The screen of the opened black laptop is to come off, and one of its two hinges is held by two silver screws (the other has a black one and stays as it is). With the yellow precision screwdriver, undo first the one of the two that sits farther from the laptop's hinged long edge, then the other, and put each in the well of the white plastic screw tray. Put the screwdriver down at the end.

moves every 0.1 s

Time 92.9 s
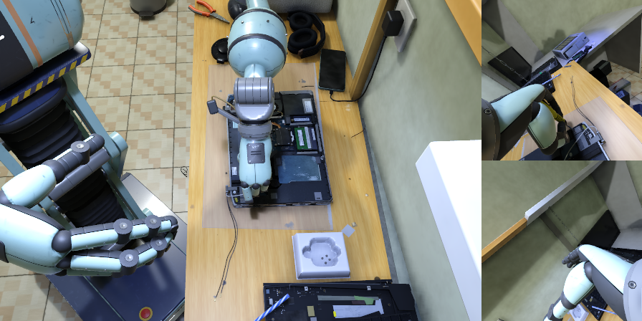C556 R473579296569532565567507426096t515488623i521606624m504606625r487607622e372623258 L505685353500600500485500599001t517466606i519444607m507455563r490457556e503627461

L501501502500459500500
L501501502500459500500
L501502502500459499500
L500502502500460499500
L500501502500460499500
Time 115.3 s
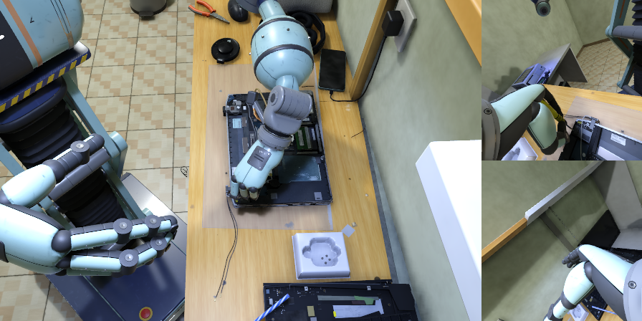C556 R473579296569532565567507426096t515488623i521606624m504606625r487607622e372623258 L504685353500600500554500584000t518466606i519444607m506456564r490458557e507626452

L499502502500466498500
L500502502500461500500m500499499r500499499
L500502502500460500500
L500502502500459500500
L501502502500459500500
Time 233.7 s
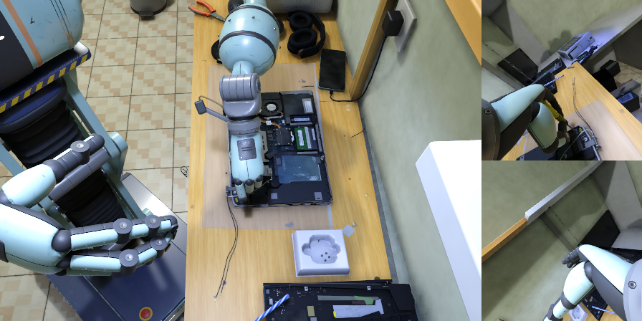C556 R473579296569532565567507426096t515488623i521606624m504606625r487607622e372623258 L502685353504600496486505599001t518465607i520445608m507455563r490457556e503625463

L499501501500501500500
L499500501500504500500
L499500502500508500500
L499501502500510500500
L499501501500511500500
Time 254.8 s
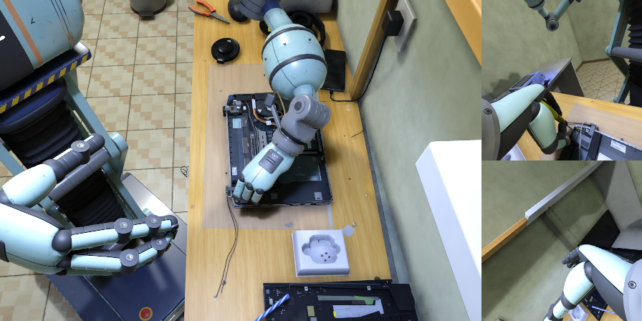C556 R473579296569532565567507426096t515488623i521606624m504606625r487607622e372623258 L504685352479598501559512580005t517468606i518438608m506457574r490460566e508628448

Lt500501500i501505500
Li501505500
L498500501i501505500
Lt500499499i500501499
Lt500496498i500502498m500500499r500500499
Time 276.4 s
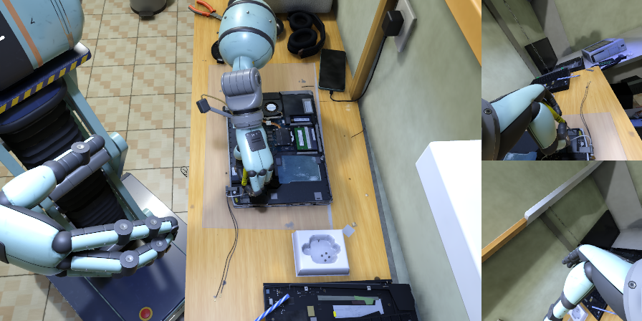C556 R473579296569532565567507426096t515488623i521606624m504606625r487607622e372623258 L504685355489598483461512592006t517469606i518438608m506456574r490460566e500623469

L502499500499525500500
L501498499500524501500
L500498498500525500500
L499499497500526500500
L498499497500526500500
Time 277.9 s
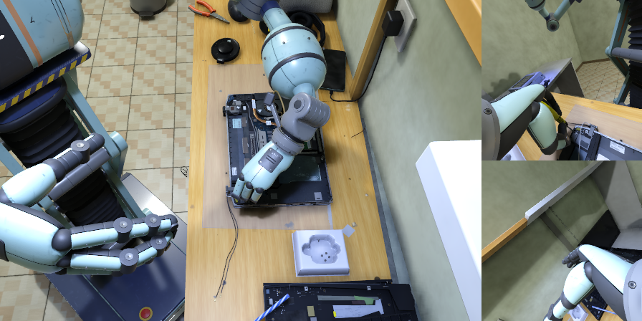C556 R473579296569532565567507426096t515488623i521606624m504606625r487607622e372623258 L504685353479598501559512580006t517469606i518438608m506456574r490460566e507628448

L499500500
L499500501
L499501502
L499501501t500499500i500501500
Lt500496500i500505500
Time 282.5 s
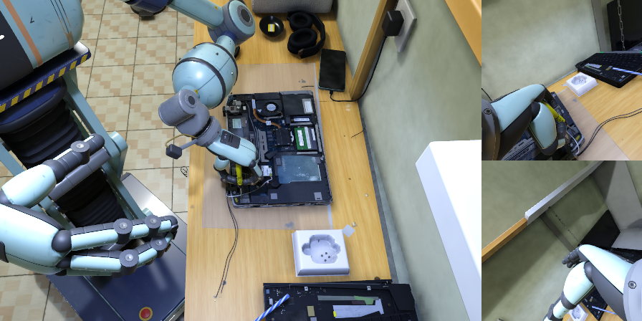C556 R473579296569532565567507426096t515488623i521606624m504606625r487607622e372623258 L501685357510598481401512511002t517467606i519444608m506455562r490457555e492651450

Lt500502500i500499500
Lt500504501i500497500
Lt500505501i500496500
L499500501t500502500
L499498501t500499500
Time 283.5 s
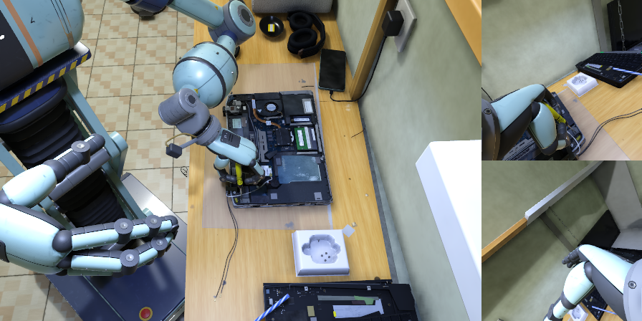C556 R473579296569532565567507426096t515488623i521606624m504606625r487607622e372623258 L501685357510598482401512511006t517469606i518439608m506456564r490458557e492651450

Lm500500506r500502507
Lm500500506r500501505
L500499500500502499500m500500505r500500504
L502499500500517499500m500501503
L504499501500534500500m500500502
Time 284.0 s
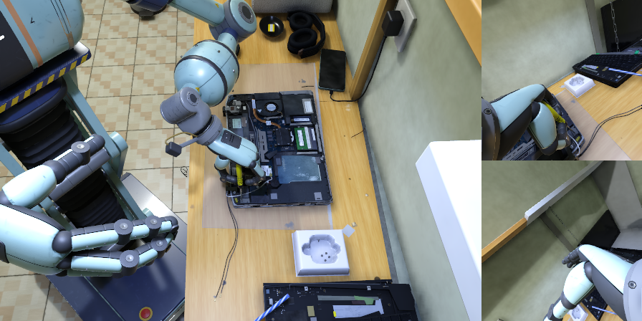C556 R473579296569532565567507426096t515488623i521606624m504606625r487607622e372623258 L501685356509598481402512516006t517469606i518438608m506456573r490460565e493648453

L504499502500542501500e511457538
L504499501499544501500e509458530
L503499499499540500500
L503499499499535500500
L502499499499532501500
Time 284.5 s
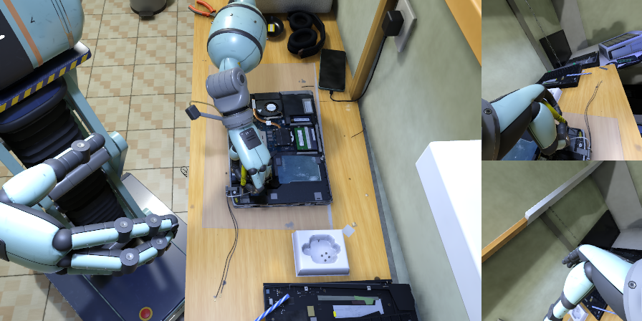C556 R473579296569532565567507426096t515488623i521606624m504606625r487607622e372623258 L503685356493598481445512582006t517469606i518438608m506457574r490460566e498626469

L502499499499529501500
L502499499499526500500
L501498499500524500500
L500498498500524500500
L499499497500525500500
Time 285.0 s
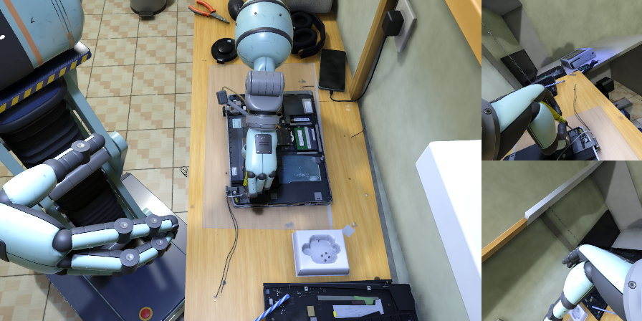C556 R473579296569532565567507426096t515488623i521606624m504606625r487607622e372623258 L505685355485598486486512598006t517469606i518438608m506457574r490460566e503619466

L499499497500526500500
L498499497499527501500
L498498497499532500500e508525464
L497498497500540500500
L497498497500533500500
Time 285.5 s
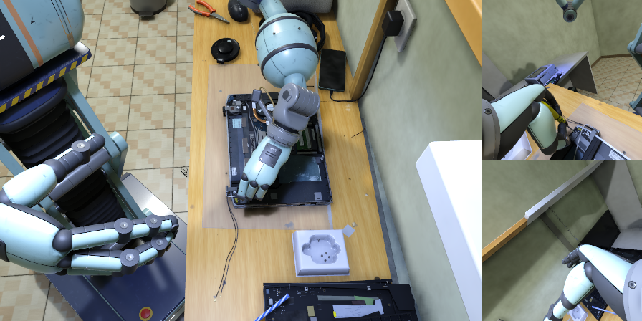C556 R473579296569532565567507426096t515488623i521606624m504606625r487607622e372623258 L504685353479598498547512587006t517469606i518438608m506457574r490460566e506627453

L499498498499515500500
hold
hold
L498499502
hold
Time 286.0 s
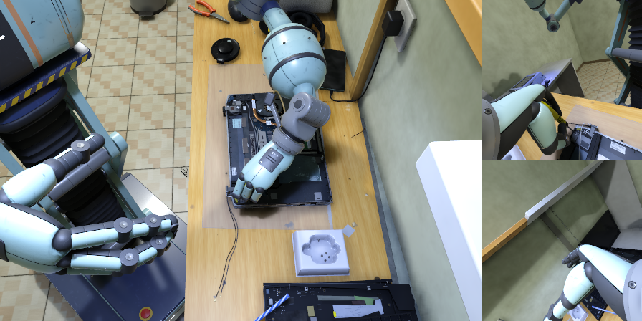C556 R473579296569532565567507426096t515488623i521606624m504606625r487607622e372623258 L504685353478598500559513580006t517469606i518438608m506457574r490460566e507629449

hold
hold
L499500501
L499501502
Li500501499
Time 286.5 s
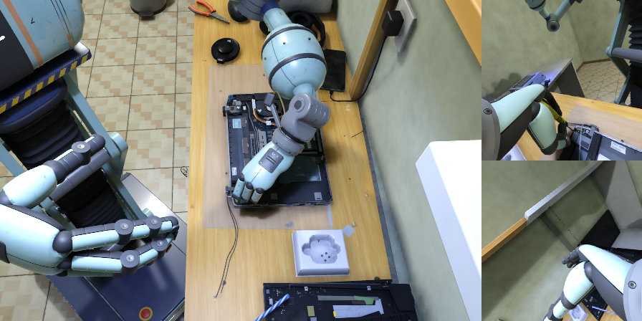C556 R473579296569532565567507426096t515488623i521606624m504606625r487607622e372623258 L504685352478598500558513580006t517469606i518438608m506457574r490460566e507629449

L499501501t500496500i500504499
Li501505500
Lt500496500
Lt500502500i500505500
Li500505500
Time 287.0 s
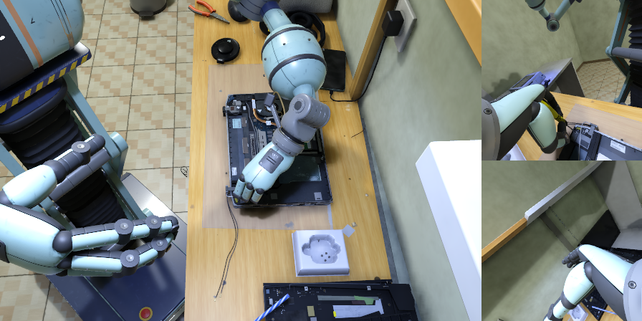C556 R473579296569532565567507426096t515488623i521606624m504606625r487607622e372623258 L504685352478598500558513580001t517466606i519443608m506457574r490460566e507629449

Lt500501500i500501500
Lt501497499i501501499
L499501501t501493497i501502497m500500497r500500497
Lt501493497i501505497
Lm500500497r500500497
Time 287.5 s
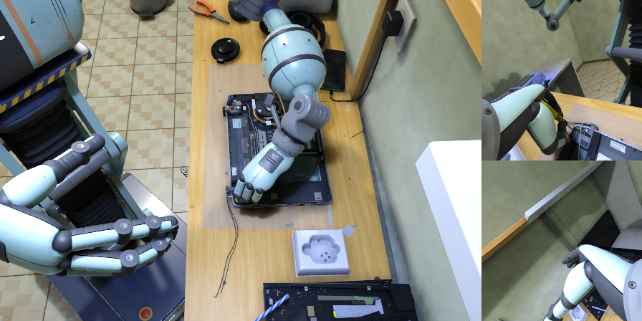C556 R473579296569532565567507426096t515488623i521606624m504606625r487607622e372623258 L504686352479598500558513580000t518466606i519444607m506456572r490460563e507629449

Li501506497m500500497r500500497
Lm500500497
L499501500m500500497r500500497
Lm500500497r500499497
L498501501
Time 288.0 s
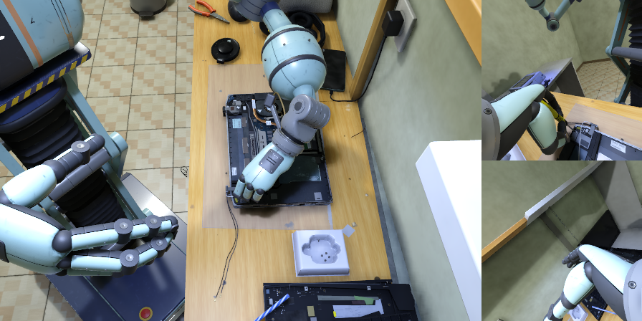C556 R473579296569532565567507426096t515488623i521606624m504606625r487607622e372623258 L504686352479598500558513580000t518466606i519445608m507456568r490459559e507629448

Lm500500497r500499497
L496501501500500496500
L492500501501501490500m500500497r500499498
L490501501501501487500
L489501501500500486500
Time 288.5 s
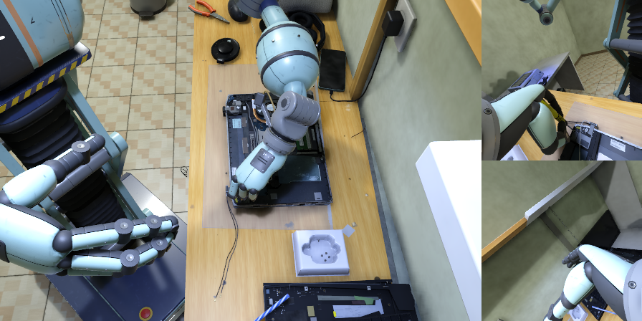C556 R473579296569532565567507426096t515488623i521606624m504606625r487607622e372623258 L503685352491600501560505580000t518466606i519445608m507456564r490458556e507627450

L492502502500489489500m500499499r500499500
L497502502500473495500
L499502502500463499500
L500502502500460500500
L500502502500459500500
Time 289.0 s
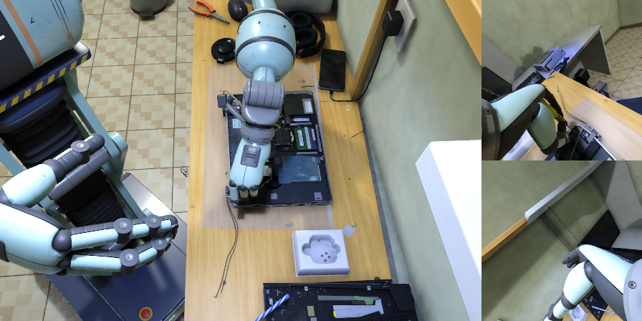C556 R473579296569532565567507426096t515488623i521606624m504606625r487607622e372623258 L502685352501600501516499599001t518466606i519444608m507455563r490457556e505624458

L500502501500459500500
L501502502500460500500
L501502502499460500500
L500501502499459500500
L500501502500459499500
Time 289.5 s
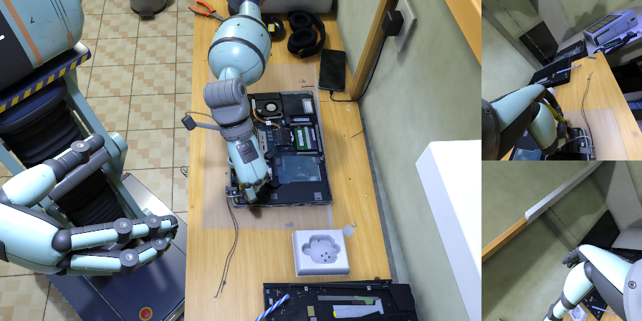C556 R473579296569532565567507426096t515488623i521606624m504606625r487607622e372623258 L503685353499600500444499583001t518466606i519444608m507455563r490457556e502633457

L500502502500460499500
L500501502500460500500
L500501503500459500500
L499501502500460499500
L497501504496473497500
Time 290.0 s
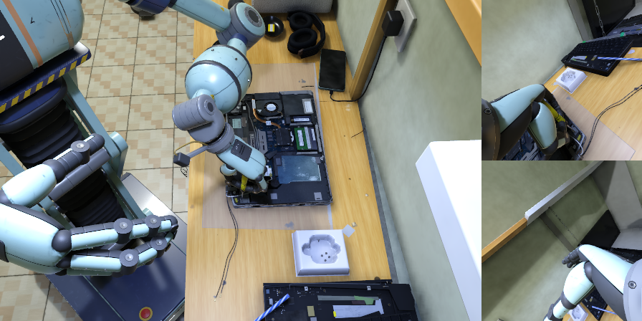C556 R473579296569532565567507426096t515488623i521606624m504606625r487607622e372623258 L503685354499600500402499522001t518466606i519444608m507455563r490457556e497650441

L496502507491489495500
L495502510488498493500
L495502510488500493500i500505497
L496502507492500495500t500498499i500502499
Lt499500500i501500500
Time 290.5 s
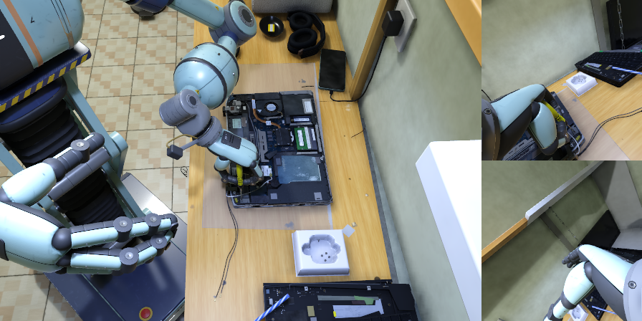C556 R473579296569532565567507426096t515488623i521606624m504606625r487607622e372623258 L501685357509598482401511512001t518466606i519444608m507455563r490457556e493651449

Lt500501500i501499500
Lt500502500i500499500
L500501501i500499500
Lt500503500i500497500
Lt500504500i500497500
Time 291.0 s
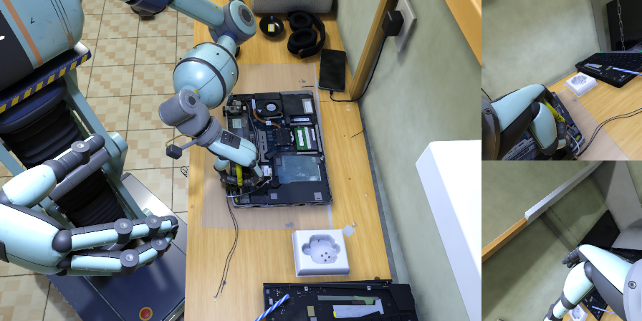C556 R473579296569532565567507426096t515488623i521606624m504606625r487607622e372623258 L501685357510598482401512512004t518468606i520442608m507455563r490457556e493651449

L499499501t500503500
L499498500t500500501i499497500m500501505r500502504
L500498500t500498501m500502507r500501505
L499498501i499498500m500502508r500501505
Lm500500506r500501506
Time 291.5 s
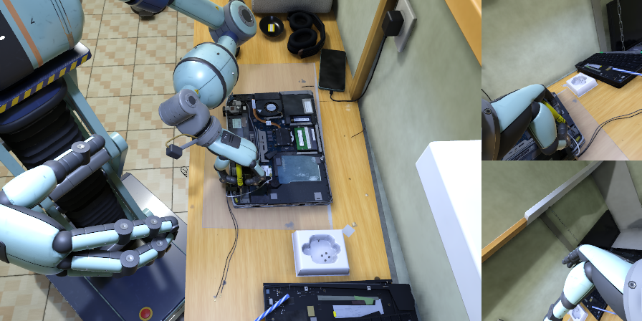C556 R473579296569532565567507426096t515488623i521606624m504606625r487607622e372623258 L501685356509598482401512512006t518469607i519438608m507457569r490458561e493651449

Lm500499504
Lm500499503r500501504
hold
L500499502499499500500
L500499502499500500500
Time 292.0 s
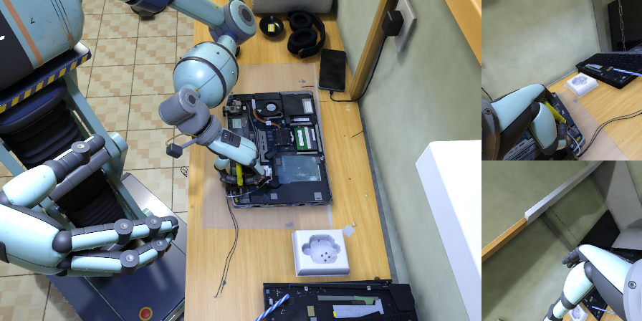C556 R473579296569532565567507426096t515488623i521606624m504606625r487607622e372623258 L502685357510598481401512511006t518469607i518438608m507457574r490460566e493651449

L501499502500514500500
L503500501500532500500
L504500501500542500500
L504500501500544500500e509458531
L504499500499541501500
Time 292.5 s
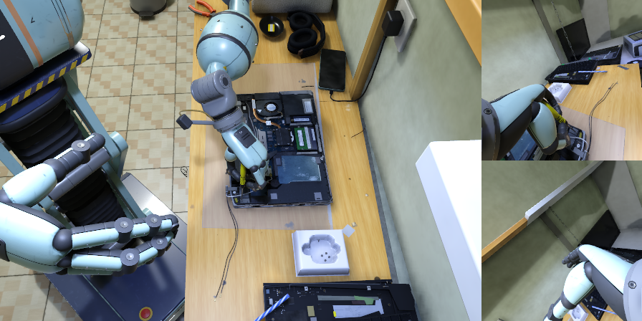C556 R473579296569532565567507426096t515488623i521606624m504606625r487607622e372623258 L503685356496598480428511568006t518469607i518438608m507457574r490460566e497633466

L503499499499536501500
L502499498499532500500
L502498498499529500500
L502498499499526500500
L501499499500525500500
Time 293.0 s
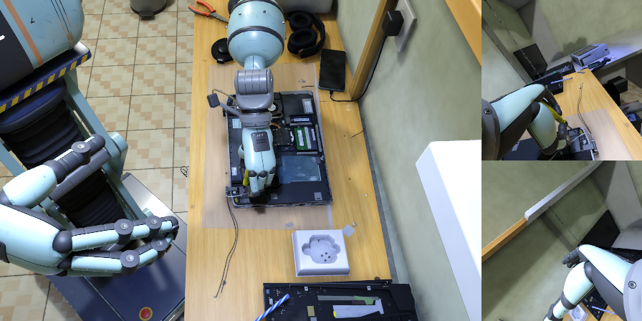C556 R473579296569532565567507426096t515488623i521606624m504606625r487607622e372623258 L504685355486598485476512596006t518469607i518438608m507457574r490460566e501620468

L500499499500524500500
L499499498500525501500
L498499497500526501500
L498498497499527500500
L498498497499531500500e508524466
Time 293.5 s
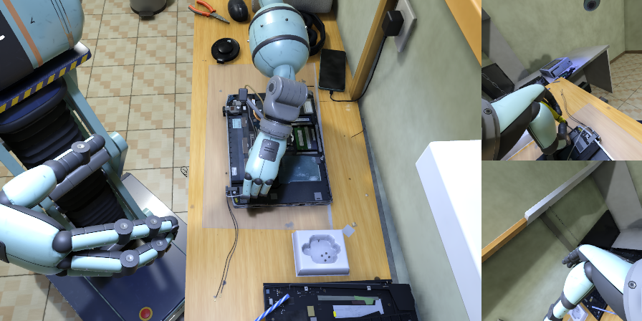C556 R473579296569532565567507426096t515488623i521606624m504606625r487607622e372623258 L505685354480598493524512596006t518469607i518438608m507457574r490460566e505622461

L497499496500538500500
L497499497500535500500
L499497498499519500500
hold
L498499502
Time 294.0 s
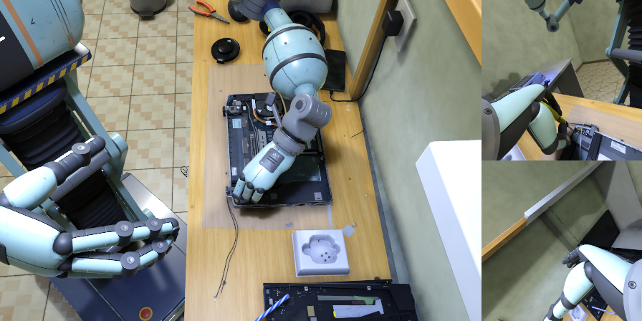C556 R473579295569532565567507426096t515488623i521606624m504606625r487607622e372623258 L504684352478598501559513580006t518469607i518438608m507457574r490460566e507628449

hold
L499500502
L500501501
L500501500
L499501500
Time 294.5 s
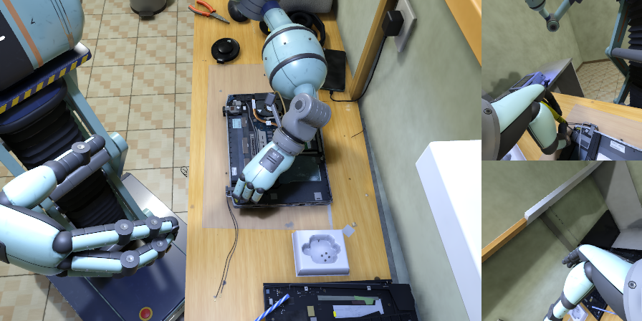C556 R473579296569532565567507426096t515488623i521606624m504606625r487607622e372623258 L504685352478598501559513580006t518469607i518438608m507457574r490460566e507628449

L498501501t500498500i500502500
Lt500495500i500505500
Li500505500
Lt500501500i501505500
Lt500502499i501505500
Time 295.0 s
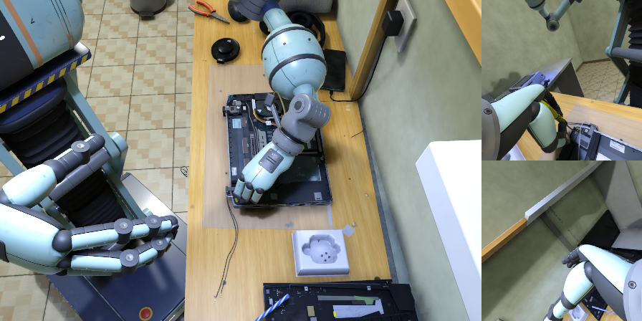C556 R473579296569532565567507426096t515488623i521606624m504606625r487607622e372623258 L504685353478598501559512580002t518466607i518443608m507457574r490460566e507629449

L499500501i501505500
Lt500499499i500501499
L499501501t500495498i500501498m500500499r500500499
Lt500493497i500503497m500500497r500500497
L499501501t501494497i501505497
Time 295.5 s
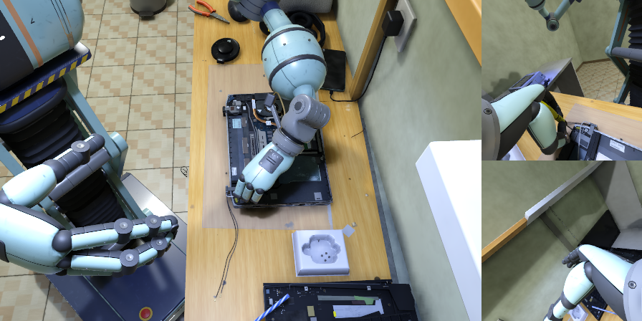C556 R473579296569532565567507426096t515488623i521606624m504606625r487607622e372623258 L504686353478598501559513580001t518466606i519445607m507456572r490460564e507629448

L499501501t501494497i501506497m500500497r500500497
Lt501494498m500500497r500500497
L498501501500500499500m500500497
L494501501501500493500m500500497r500500497
L491501501501500488500
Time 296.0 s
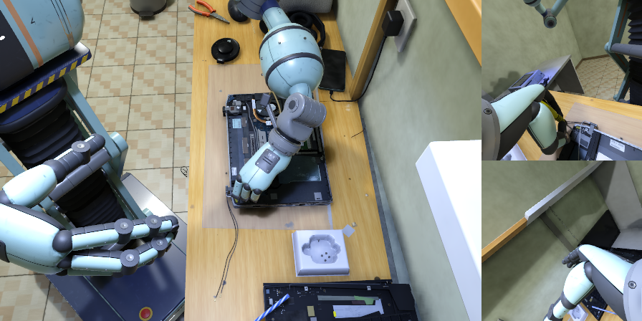C556 R473579296569532565567507426096t515488623i521606624m504606625r487607622e372623258 L503686352485599501559508580000t518466606i519445607m507456568r490460560e507628449

L489501502500500486500m500500497r500499497
L490501502500497487500
L494502502501483492500
L498502502500468497500t500494497m500500497r500499498
L500502502500461499500
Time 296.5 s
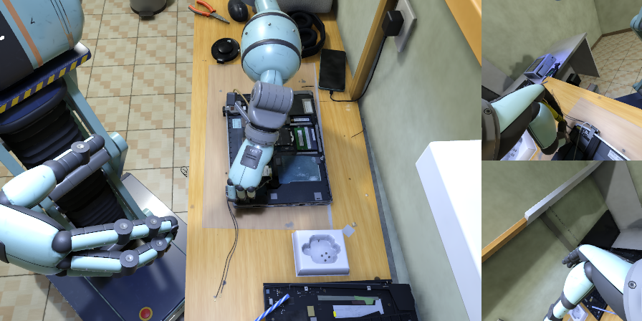C556 R473579296569532565567507426096t515488623i521606624m504606625r487607622e372623258 L502685352500600501531499595000t518466606i519445607m507456564r490458557e506625456

L501502502500460500500
L501502502500460500500m500499499r500499499
L500502502500460500500
L501502502500459500500
L500502502500459499500
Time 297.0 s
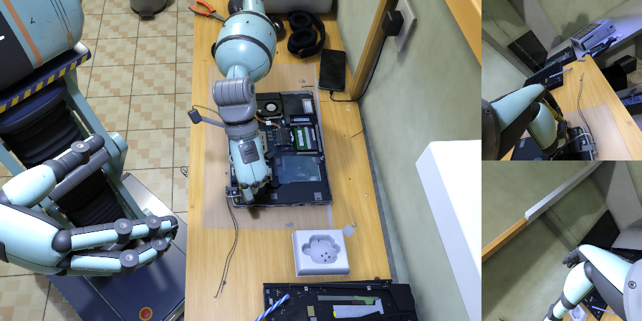C556 R473579296569532565567507426096t515488623i521606624m504606625r487607622e372623258 L502685353499600501458499591001t518466606i519445607m507455563r490457555e503629459

L500502503500459499500
L500502503500460499500
L500502503500460499500
L500501503500459499500
L500501503500459500500
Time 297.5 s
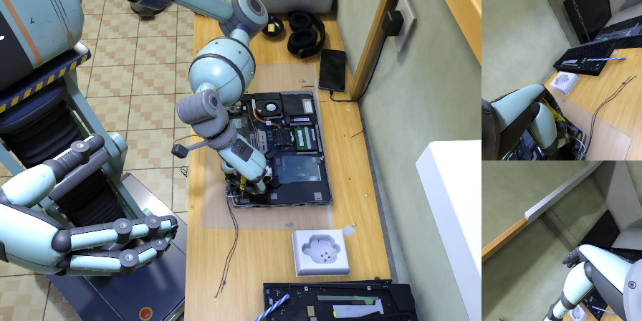C556 R473579296569532565567507426096t515488623i521606624m504606625r487607622e372623258 L503685354499600500407499537001t518466606i519445608m507455563r490457555e499644447

L499502503499465499500
L497502506494480496500
L495502509490493494500
L495502510488499493500
L496502509489500494500t501497499i501504498
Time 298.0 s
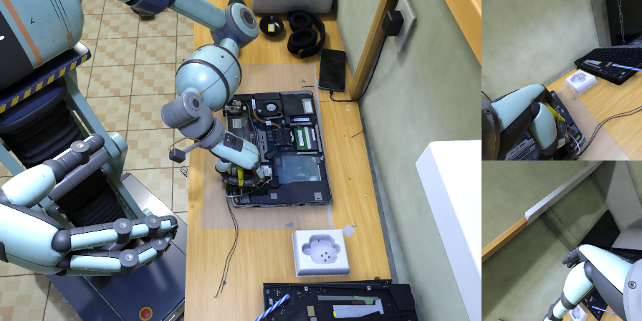C556 R473579296569532565567507426096t515488623i521606624m504606625r487607622e372623258 L502685356507599484401509511001t518466606i519445608m507455563r490457555e494651446

Lt500499500i500501500
Lt500501500i500499500
L499501500500500499500
L499501501t500501500i500499500
Lt500502500i500498500
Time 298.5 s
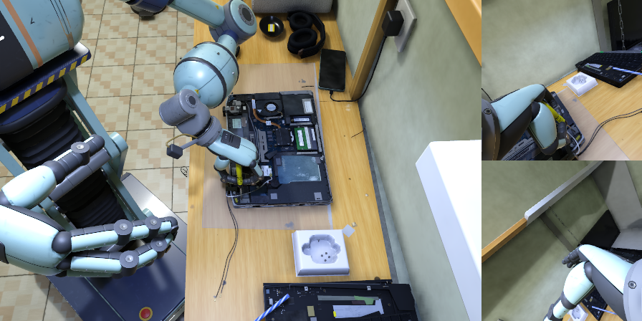C556 R473579296569532565567507426096t515488623i521606624m504606625r487607622e372623258 L501685357509598481401511511003t518467606i519443608m507455563r490457555e493651450

Lt499504500i499496500
Li499497500
hold
L499498501t500499500
L499497501t500498500
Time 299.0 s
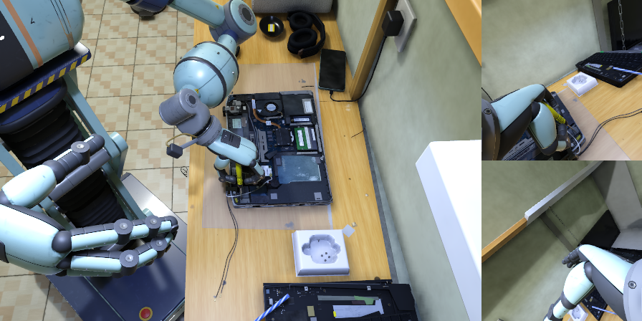C556 R473579296569532565567507426096t515488623i521606624m504606625r487607622e372623258 L501685357509598482401511511007t517470606i518440608m507455563r490457555e493651450

hold
Li500499500m500501502r500501502
Li500498500m500501506r500501505
Lm500502507r500501506
L499499501m500501507r500501505
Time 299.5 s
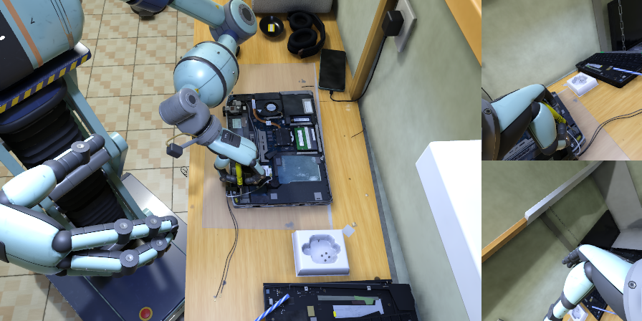C556 R473579296569532565567507426096t515488623i521606624m504606625r487607622e372623258 L501685357509598482401511511006t517469606i518438608m507457569r490458561e493651450

L499498501500499500500m500500506r500501505
L499498500500504499500r500501504
L501499500500521499500r500501503
L504500501500537500500
L504499502500543501500r500500501e509458537
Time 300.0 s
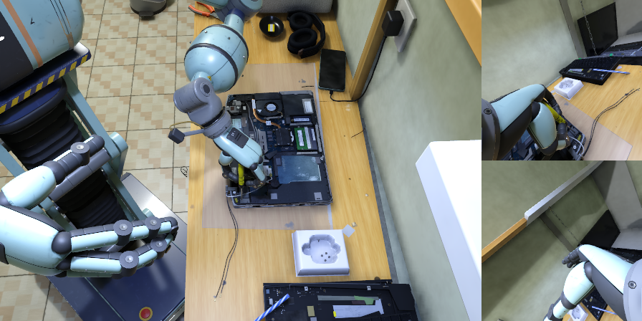C556 R473579296569531565567507426096t515488623i521606624m504606625r487607622e372623258 L502685356502598480412512547006t517469606i518438608m507457574r490460565e496642459

L504499501499543501500
L503499499499539500500t501499500
L503499498499535500500
L502499498500532501500
L502499499499528501500
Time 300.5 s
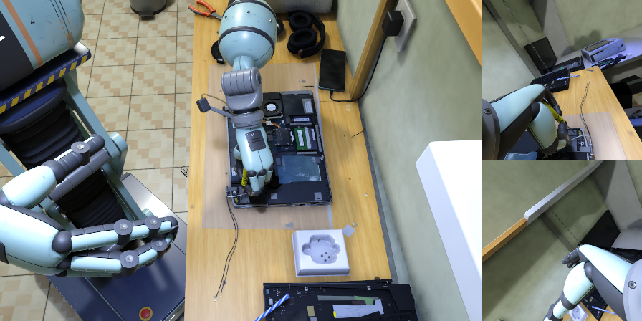C556 R473579296569532565567507426096t515488623i521606624m504606625r487607622e372623258 L504685355488598483462511592006t518468606i518438608m507457574r490459566e500623469

L502499499499525500500
L501498499500524500500
L499498498500524500500
L499499498499525500500
L499499498499527500500
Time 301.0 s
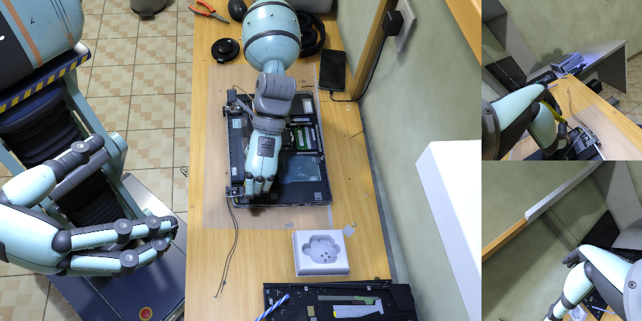C556 R473579296569532565567507426096t515488623i521606624m504606625r487607622e372623258 L505685354483598489502512599006t518468606i518438608m507457574r490459566e504620464

L498499497500528500500
L498498496500533500500e509526460
L498498496500540500500
L497499498500530501500
L498498499500512500500
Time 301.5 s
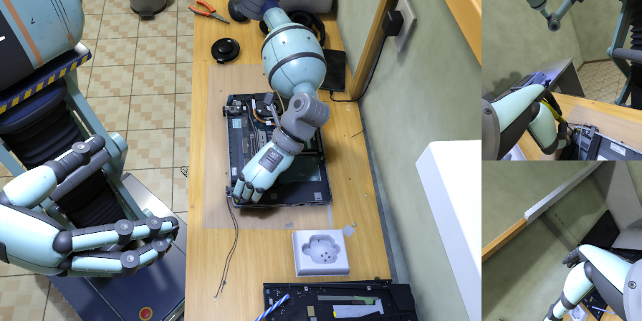C556 R473579295569532565567507426096t515488623i521606624m504606625r487607622e372623258 L504684352478598501559512580006t518468606i518438608m507457574r490459566e507628449

hold
hold
hold
hold
hold
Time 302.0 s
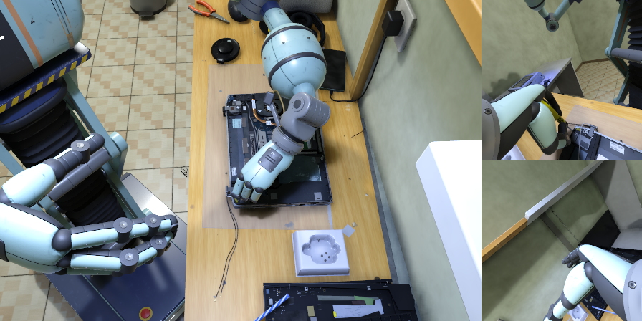C556 R473579296569532565567507426096t515488623i521606624m504606625r487607622e372623258 L504684353479598501559512580006t518468606i518438608m507457574r490459566e507629448

L499500500
L499501501
hold
L499501501i500501500
Lt499496500i500505500
